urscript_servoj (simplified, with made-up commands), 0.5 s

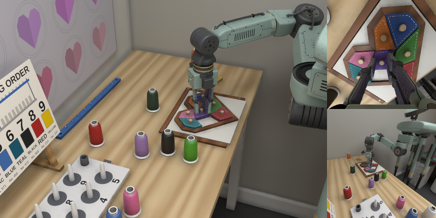R joints 72 105 -80 130 108 -88 -85, 579 -25 41, 0 0 -100, -58 -81 0, 25. Torso joints 571. Base. Camera 41 964 829, 47 -67 -58, -83 -56 -2
servoj([1.2536, 1.8321, -1.3906, 2.2744, 1.8847, -1.5353, -1.4813])
rq_move(202)
set_torso([0.571])
set_base([0.000, 0.000, 0.0000])

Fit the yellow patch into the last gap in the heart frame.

servoj([1.4076, 1.8374, -1.3019, 2.2762, 1.8287, -1.5410, -1.5993])
set_torso([0.570])
set_base([0.000, 0.000, -0.0001])
